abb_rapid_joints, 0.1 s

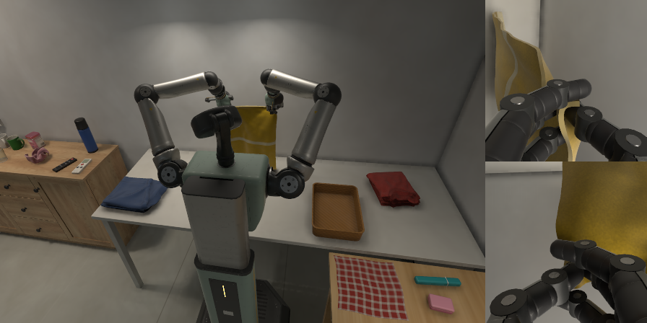R joints 147 24 -116 98 -71 16 70, 618 -122 458, 60 0 -80, -3 100 -3, 0, tips 0 6 140, 23 -3 142, 0 15 152, -23 -11 141. L joints 148 29 -118 103 -65 15 -15, 617 131 449, 60 -8 -79, 80 3 60, 0, tips 0 6 145, 23 11 141, 0 -10 149, -23 5 144. Torso joints 675. Base. Camera -757 -271 1108, 79 20 -58, 20 -98 -7
T_ROB_R: MoveAbsJ [147.4,24.1,-115.7,98.3,-70.6,16.2,70.3], vmax, fine, tool0;
T_ROB_R: g_MoveTo 0.0;
T_ROB_R: Set_thumb [0.0,5.8,140.1];
T_ROB_R: Set_index [23.0,-3.2,141.5];
T_ROB_R: Set_middle [0.0,15.4,151.6];
T_ROB_R: Set_ring [-23.0,-11.0,140.6];
T_ROB_L: MoveAbsJ [148.1,29.3,-117.6,102.6,-64.9,15.4,-15.5], vmax, fine, tool0;
T_ROB_L: g_MoveTo 0.0;
T_ROB_L: Set_thumb [0.0,6.1,144.6];
T_ROB_L: Set_index [23.0,10.7,141.2];
T_ROB_L: Set_middle [0.0,-10.0,149.0];
T_ROB_L: Set_ring [-23.0,4.6,144.3];
Set_torso [675.0];
Set_base [0.0,0.0,0.0];

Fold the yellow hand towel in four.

T_ROB_R: MoveAbsJ [147.8,25.2,-115.2,101.9,-71.4,17.5,72.3], vmax, fine, tool0;
T_ROB_R: Set_thumb [0.0,16.5,132.6];
T_ROB_R: Set_index [23.0,-3.4,141.6];
T_ROB_R: Set_middle [0.0,-12.0,139.5];
T_ROB_R: Set_ring [-23.0,-10.8,140.9];
T_ROB_L: MoveAbsJ [148.2,30.8,-116.8,106.0,-65.8,16.5,-13.4], vmax, fine, tool0;
T_ROB_L: Set_thumb [0.0,-15.4,131.4];
T_ROB_L: Set_index [23.0,11.1,140.3];
T_ROB_L: Set_middle [0.0,11.0,140.2];
T_ROB_L: Set_ring [-23.0,11.7,140.6];
Set_base [0.1,0.2,0.0];
